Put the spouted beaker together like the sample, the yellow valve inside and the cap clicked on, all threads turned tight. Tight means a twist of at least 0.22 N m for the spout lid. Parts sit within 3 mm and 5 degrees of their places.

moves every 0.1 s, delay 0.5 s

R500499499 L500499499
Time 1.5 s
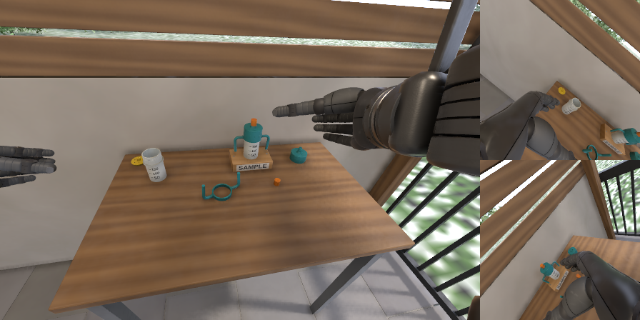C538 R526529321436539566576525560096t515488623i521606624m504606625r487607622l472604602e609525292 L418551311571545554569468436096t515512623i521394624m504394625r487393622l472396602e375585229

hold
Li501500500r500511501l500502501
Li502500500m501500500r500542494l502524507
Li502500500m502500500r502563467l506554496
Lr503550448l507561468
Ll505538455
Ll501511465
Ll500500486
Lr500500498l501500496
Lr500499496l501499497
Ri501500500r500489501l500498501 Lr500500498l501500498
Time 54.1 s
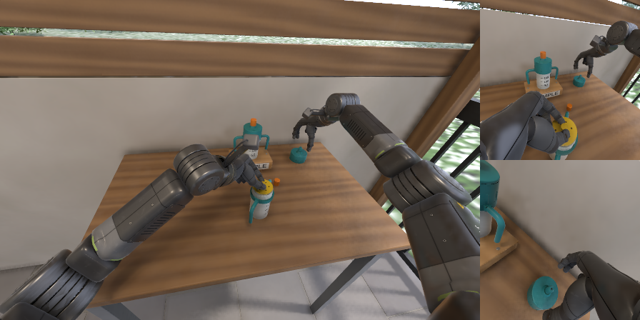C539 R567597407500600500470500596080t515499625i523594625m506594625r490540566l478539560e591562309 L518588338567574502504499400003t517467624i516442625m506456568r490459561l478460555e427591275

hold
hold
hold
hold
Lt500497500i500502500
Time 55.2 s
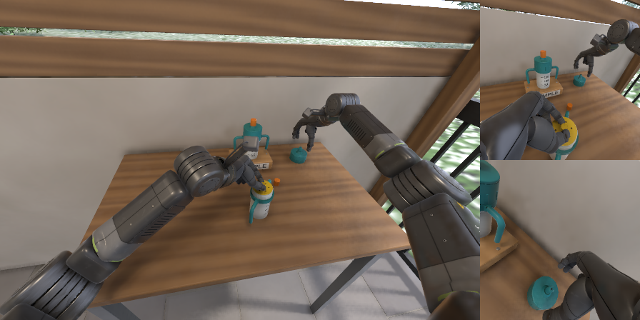C539 R567597407500600500470500596080t515499625i523594625m506594625r490540566l478539560e591562309 L518588338567574502504499400003t516467624i516442626m506456568r490459561l478460555e427591275

Lt499504500i499491500m500501503r500501503l501501503
Lt499503500i499492500m500501503r500502503
Li499494500m500500502r500501503l501501503
Lm500500502l500500502
Lm500500502
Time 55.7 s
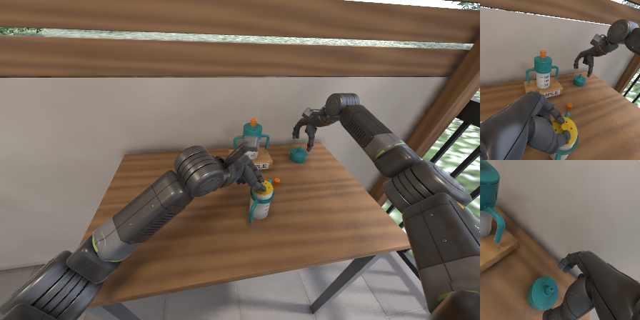C539 R567597407500600500470500596080t515499625i523594625m506594625r490540566l478539560e591562309 L518588338567574502504499400008t516471624i516439626m506456569r490459561l478460555e427591275

L498497498m500500502r500500501
L497491498
L494484500500502499500i500501500
L491479503500504498500i500502500
L486482506499507496500i500503500
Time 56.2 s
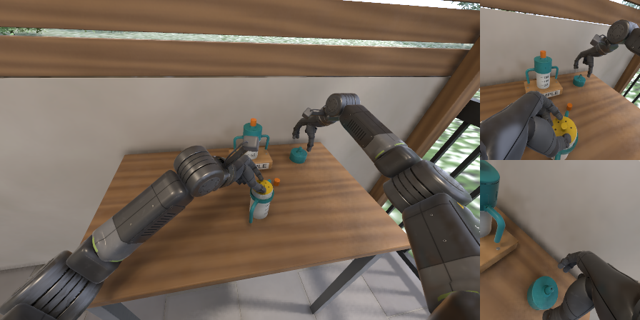C539 R567597407500600500470500596080t515499625i523594625m506594625r490540566l478539560e591562310 L518588338567574502504499400016t516474624i515430625m507457573r490460565l479461559e427591275

L483489509498511494500i500502500
L482501512498514492500
L482512514498516490500
L483522514497517489500
L484526513497518489500
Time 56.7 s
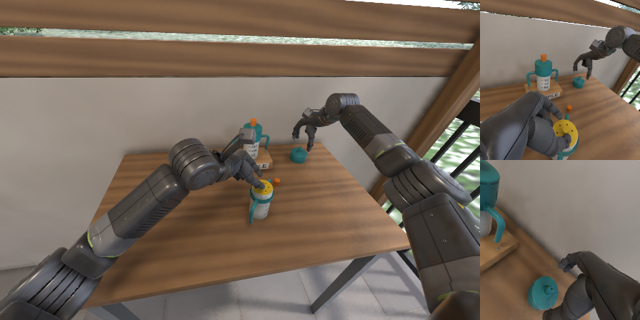C539 R567597407500600500470500596080t515499625i523594625m506594625r490540566l478539560e591562309 L515582339568573500501499400016t515475624i515430626m507457574r490460566l479461559e425588276

L486527512498518489500
L487529511498518490500
L489527509498517490500
L492525507499515491500e517489510
L494520504499512493500e514486511
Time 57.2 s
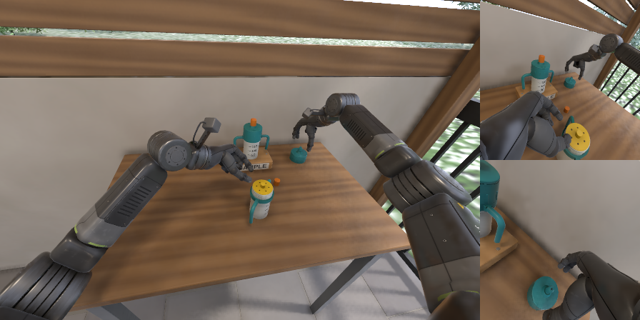C539 R567597407500600500470500596080t515499625i523594625m506594625r490540566l478539560e592562309 L508586344575563479476496403015t515475624i515431626m507457574r490460566l479461559e424592274

L495514503500508495500e511485510
L497508500500505497500e509490507
hold
L500500498
L500499499
